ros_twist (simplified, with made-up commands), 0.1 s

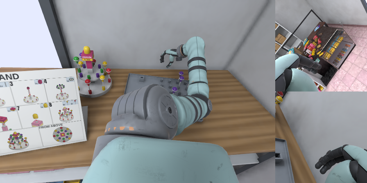R -90 -769 153, 15 -11 -98, 63 -76 18, 34, tips 12 16 105, 20 63 105, 6 63 105. L 414 292 457, 1 0 -100, -100 0 -1, 81, tips 13 10 103, 18 -89 104, 3 -90 105. Base. Head -85 44. Camera 42 -83 563, 1 -72 -69, -99 -9 9

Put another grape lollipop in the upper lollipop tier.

right_twist: {linear: {x: -0.229, y: -0.017, z: -0.041}, angular: {x: -0.03, y: 0.00, z: -0.39}}
right_gripper: {position: 0.034}
right_thumb: {thumb_x: 0.000, thumb_y: 0.000, thumb_z: 0.000}
right_index: {index_x: 0.000, index_y: 0.000, index_z: 0.000}
right_middle: {middle_x: 0.000, middle_y: 0.000, middle_z: 0.000}
left_twist: {linear: {x: 0.000, y: 0.000, z: 0.000}, angular: {x: 0.00, y: 0.00, z: 0.00}}
left_gripper: {position: 0.081}
left_thumb: {thumb_x: 0.000, thumb_y: 0.000, thumb_z: 0.000}
left_index: {index_x: 0.000, index_y: 0.000, index_z: 0.000}
left_middle: {middle_x: 0.000, middle_y: 0.000, middle_z: 0.000}
cmd_vel: {linear: {x: 0.000, y: 0.000}, angular: {z: 0.00}}
head: {pan: 0.00, tilt: 0.00}
